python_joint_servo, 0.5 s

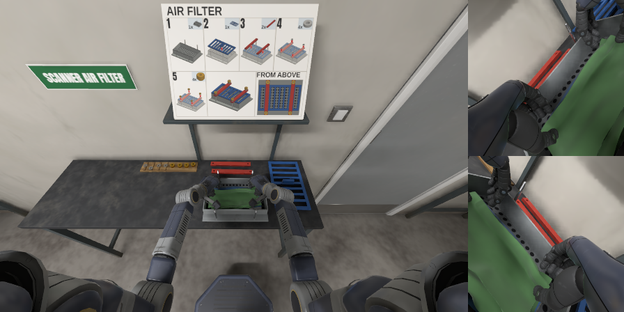R joints -23 9 21 73 24 -38 -37, 537 -99 46, 19 9 -98, 89 41 21, 28, tips 15 25 124, 21 68 125, 4 68 125, -13 69 122, -28 71 109. L joints -10 8 4 73 24 -35 -34, 533 93 43, 19 -9 -98, -88 42 -21, 26, tips 15 -27 124, 21 -67 125, 4 -68 125, -12 -68 122, -27 -70 109. Torso joints 791. Base. Head 0 49. Camera 112 0 789, 66 0 -75, 0 -100 0
right.servo_j([-0.405, 0.153, 0.362, 1.276, 0.420, -0.656, -0.644])
right.gripper.move(0.028)
right.move_thumb(0.015, 0.025, 0.124)
right.move_index(0.021, 0.068, 0.125)
right.move_middle(0.004, 0.068, 0.125)
right.move_ring(-0.013, 0.069, 0.122)
right.move_little(-0.028, 0.071, 0.109)
left.servo_j([-0.182, 0.134, 0.075, 1.273, 0.426, -0.619, -0.587])
left.gripper.move(0.026)
left.move_thumb(0.015, -0.027, 0.124)
left.move_index(0.021, -0.067, 0.125)
left.move_middle(0.004, -0.068, 0.125)
left.move_ring(-0.012, -0.068, 0.122)
left.move_little(-0.027, -0.070, 0.109)
torso.move(0.791)
base.move(0.000, 0.000, 0.000)
head.move(0.001, 0.850)

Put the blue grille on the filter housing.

right.servo_j([-0.403, 0.164, 0.363, 1.310, 0.391, -0.706, -0.612])
right.move_little(-0.028, 0.070, 0.109)
left.servo_j([-0.181, 0.154, 0.078, 1.298, 0.399, -0.672, -0.556])
